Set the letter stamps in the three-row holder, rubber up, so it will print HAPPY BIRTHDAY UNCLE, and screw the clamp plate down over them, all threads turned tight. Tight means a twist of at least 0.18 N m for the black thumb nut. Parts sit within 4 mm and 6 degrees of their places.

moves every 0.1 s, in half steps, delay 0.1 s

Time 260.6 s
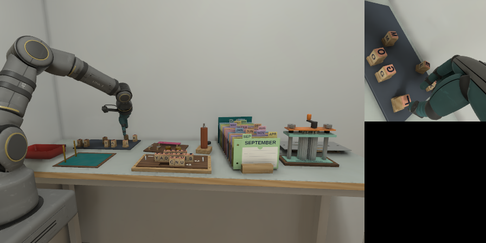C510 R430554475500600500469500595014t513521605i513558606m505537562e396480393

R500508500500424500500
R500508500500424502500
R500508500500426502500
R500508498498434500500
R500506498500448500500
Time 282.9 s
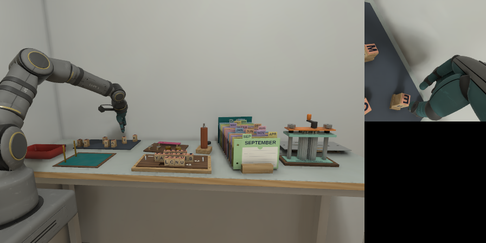C510 R424554491507600502476500597013t513521604i513558606m505536562e389485400

R504512498495438510500
R504512498495452508500
R502508498498472506500
hold
hold
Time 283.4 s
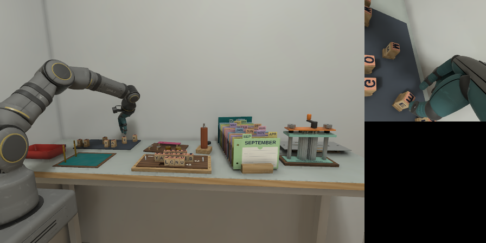C510 R424557491500600501440499580013t513521604i513558606m505536562e401493407

hold
R500516500498498500500
R500532500
R500538500
R502532500
R500520500
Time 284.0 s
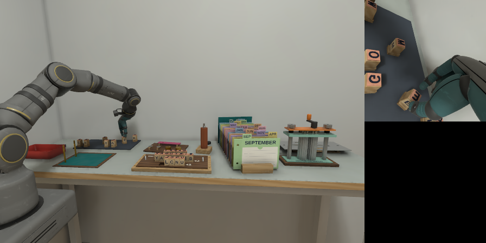C510 R424561491500600500439500579013t513521604i513558606m505536562e402495408

hold
hold
hold
hold
Rt500505500i500493500
hold
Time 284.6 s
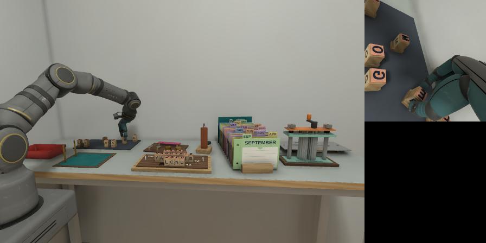C510 R424564491500600500439500579013t513521604i513557606m505536562e402495409

Rt500505500i500493499
Rt500501500i500495499
Rt500504499i500494498
Rt500508497i501491497m500500498
Rm501500497
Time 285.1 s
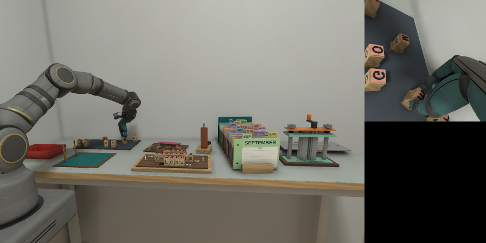C510 R424564491500600500439500579007t513524605i513551606m505536562e402495408

Rt501509498
Rt501508498m500500497
hold
hold
R502470500m500500497
R504442494
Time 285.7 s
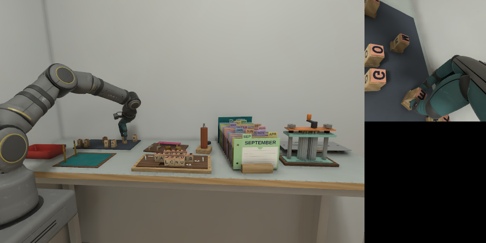C510 R424564491500600500439500579006t513524604i513550605m505536558e402495409

R524434468500506498500
R547450437500514498500m500501498e493448459
R564470412500520500500e494444449
R573486401500524500500
R575496397500528500500
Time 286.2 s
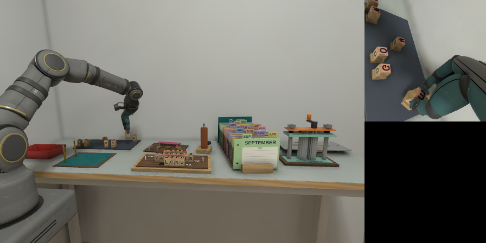C510 R432552479500600500447500585007t513524604i513550605m505537554e401486401

R576500395500530500500
R576500395498532500500
R576500395498534500500
R575500397498534500500
R577500397498534500500
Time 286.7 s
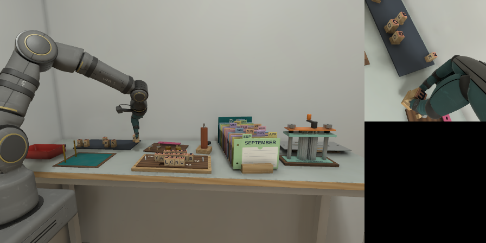C510 R450552455500600500470500595007t513524604i513550605m505537554e403477388

R575500397498534500500
R575498397500534500500
R575498397500532500500e512492477
R575500397500528500500
R571506401508526501500
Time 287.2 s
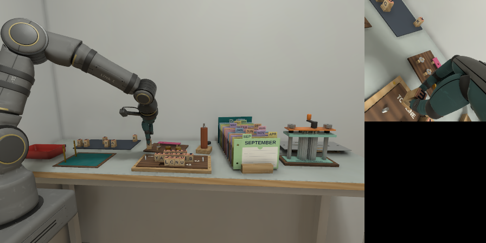C510 R468552430500600501496499600007t513524604i513550605m505537554e405473379

R565516408518522499500
R545534437526516500500
R524548466526512498500
R509538489
R502518498508502499500
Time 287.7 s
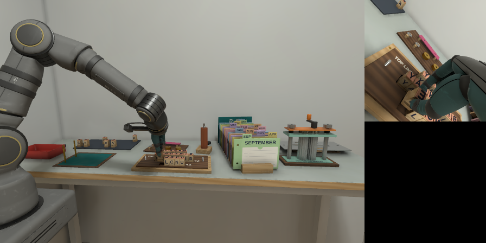C510 R479559415501599516511484598007t513524604i513550605m505537554e413474378

hold
hold
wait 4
R498500502
hold
hold
